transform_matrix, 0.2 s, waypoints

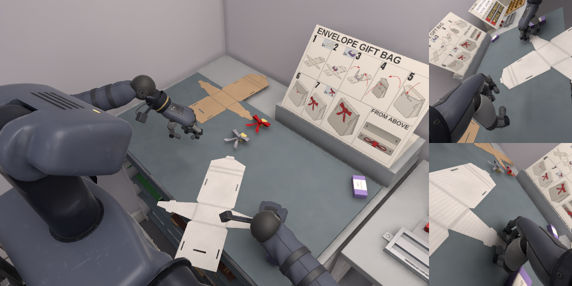R 423 -92 808, 0 0 -100, 89 45 0, 7, tips 17 31 106, 18 63 107, 6 44 67, -10 41 59, -21 41 53. L 462 262 917, 0 0 -100, -58 82 0, 19, tips 16 -23 107, 17 -71 108, 6 -44 74, -10 -40 66, -21 -39 60. Base. Camera 32 -340 1652, 47 51 -72, 68 -73 -7
right matrix: -0.446 0.895 0.003 0.423 0.895 0.446 -0.001 -0.092 -0.002 0.002 -1.000 0.808; gripper: 0.007; thumb: 0.017 0.031 0.106; index: 0.018 0.063 0.107; middle: 0.006 0.044 0.067; ring: -0.010 0.041 0.059; little: -0.021 0.041 0.053
left matrix: -0.817 -0.577 0.004 0.462 -0.577 0.817 0.000 0.262 -0.003 -0.002 -1.000 0.917; gripper: 0.019; thumb: 0.016 -0.023 0.107; index: 0.017 -0.071 0.108; middle: 0.006 -0.044 0.074; ring: -0.010 -0.040 0.066; little: -0.021 -0.039 0.060
base: 0.000 0.000 0.000

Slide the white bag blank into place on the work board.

right matrix: -0.446 0.895 0.002 0.423 0.895 0.446 -0.001 -0.093 -0.002 0.001 -1.000 0.816; gripper: 0.000; thumb: 0.017 0.034 0.105; index: 0.018 0.060 0.106; middle: 0.006 0.044 0.066; little: -0.021 0.040 0.054
left matrix: -0.817 -0.577 0.003 0.461 -0.577 0.817 0.000 0.261 -0.003 -0.002 -1.000 0.917; gripper: 0.020; thumb: 0.017 -0.022 0.106; index: 0.016 -0.071 0.107; middle: 0.006 -0.044 0.075
